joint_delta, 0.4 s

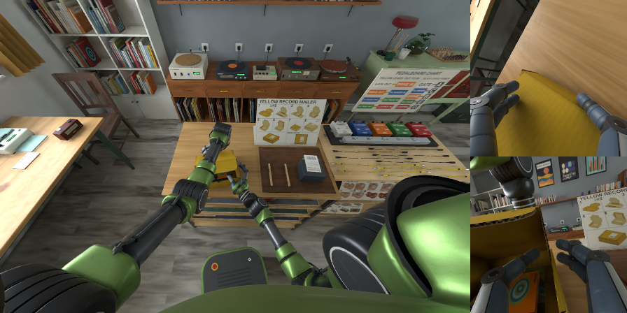R joints -14 -17 93 130 -32 -43, 548 -100 121, 99 -4 11, -3 -100 -7, 24, tips 0 -22 144, 12 20 147, -12 19 146. L joints -25 42 51 -6 -75 129, 693 30 88, 11 59 -80, 36 -77 -52, 90, tips 0 54 146, 12 -53 147, -12 -53 146. Torso joints 697. Base. Head -10 54. Camera 106 -14 833, 58 -10 -81, -17 -99 0

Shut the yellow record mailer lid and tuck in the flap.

R547427587297465713501t500500501i500501500m500500500 L500500498500501500499t500500500i500499500m500500500 B500500500
